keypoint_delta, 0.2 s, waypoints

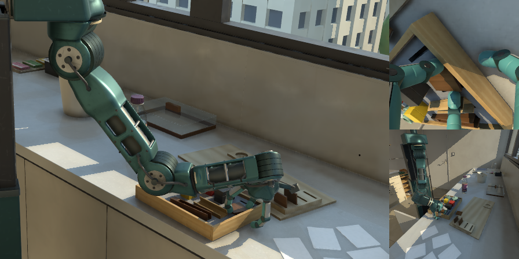R 189 752 1425, -24 91 35, -45 22 -86, 55, tips 0 -24 151, 37 21 152, -36 21 154. Base. Camera 1663, 2 35 94, 100 -7 0

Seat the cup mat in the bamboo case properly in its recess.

R498501502501500504497501495t500497501i502501500m500501500 B500500500
